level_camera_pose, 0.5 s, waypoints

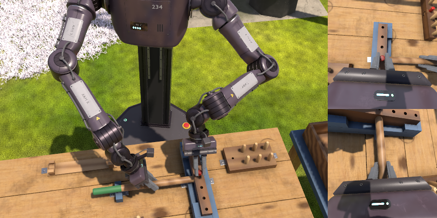R -18 1208 567, 57 81 -14, 14 -26 -96, 23. L 143 1154 589, 7 80 -60, -99 0 -12, 14. Camera 1250, 1 80 60, 100 -1 0
R496802392557581486514474404023 L536789397507580440401500488014

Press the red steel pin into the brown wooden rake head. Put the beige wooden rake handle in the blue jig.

R496802392557581487514474404000 L536795398507580440401500488000
